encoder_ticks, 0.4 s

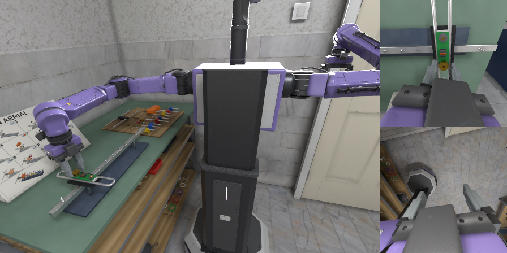R joints 78 104 129 122 -15 -144 79, 322 -442 1066, 0 0 -100, 0 -100 0, 94. L joints 93 105 -93 80 126 -110 110, -368 523 904, 0 0 -100, -98 19 0, 33. Torso joints 702. Base. Camera -732 -41 1315, 85 28 -45, 28 -96 -5
2937,3237,3514,3439,1880,405,2952,94,3106,3240,991,2954,3481,802,3298,33,702,0,0,2048

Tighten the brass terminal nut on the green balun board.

2937,3237,3514,3439,1880,405,2951,94,3100,3238,1000,2958,3479,807,3350,0,702,0,0,2048
